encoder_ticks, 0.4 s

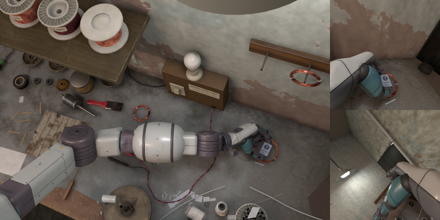R joints 84 38 -18 115 -94 60 -100, 610 -64 791, -10 98 -17, 97 13 21, 119, tips 21 -14 152, 30 130 154, 6 130 155. L joints 39 46 -22 75 20 -35 95, 844 565 20, 61 -35 -71, -50 -86 -1, 27, tips 24 -25 153, 22 -90 154, 9 -56 78. Torso joints 517. Camera 669 187 1417, -13 37 -92, 99 0 -14
3004,2475,1848,3362,976,2733,908,119,21,-14,152,30,130,154,6,130,155,2492,2574,1801,2897,2275,1653,3133,27,24,-25,153,22,-90,154,9,-56,78,517

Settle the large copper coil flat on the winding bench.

3004,2476,1848,3362,976,2733,908,119,21,-14,152,30,130,154,6,130,155,2493,2577,1802,2903,2279,1648,3131,32,24,-21,153,21,-92,154,9,-55,79,517
